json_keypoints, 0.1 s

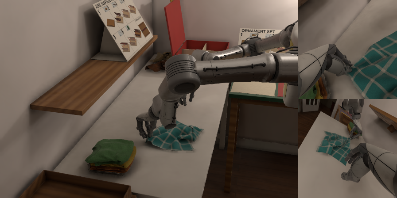R 580 -125 95, 2 5 -100, 37 93 5, 41, tips 14 22 134, 25 80 135, 7 79 135, -11 79 132. L 677 163 49, 3 -1 -100, -93 38 -3, 0, tips 17 -44 135, 26 -54 136, 3 -51 134, -11 -50 131. Base. Camera 125 1362 888, 37 -82 -45, -92 -39 -4
{"right": {"points": [578.1, -130.9, 214.8, 569.2, -153.4, 93.4, 591.7, -97.0, 96.5], "thumb": [14.0, 22.5, 134.1], "index": [24.9, 79.6, 135.1], "middle": [6.6, 79.4, 135.1], "ring": [-11.3, 79.3, 131.5]}, "left": {"points": [673.1, 164.4, 168.5, 667.4, 166.8, 48.2, 685.9, 159.2, 48.8], "thumb": [17.4, -44.1, 134.6], "index": [26.4, -53.9, 135.7], "middle": [3.0, -51.3, 133.8], "ring": [-11.4, -50.2, 131.1]}, "base": [0.0, 0.0, 0.000]}

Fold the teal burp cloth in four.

{"right": {"points": [579.3, -127.6, 213.9, 570.4, -149.9, 92.5, 592.9, -93.7, 95.6], "thumb": [13.8, 22.6, 134.1], "index": [24.6, 80.3, 136.0], "middle": [6.7, 80.1, 135.4], "ring": [-11.3, 78.3, 131.5]}, "left": {"points": [673.1, 164.5, 168.4, 667.5, 166.9, 48.1, 686.0, 159.3, 48.8], "thumb": [23.4, -85.0, 111.6], "index": [17.7, -28.7, 122.5], "middle": [5.6, -41.6, 128.1], "ring": [-11.4, -51.3, 131.5]}}
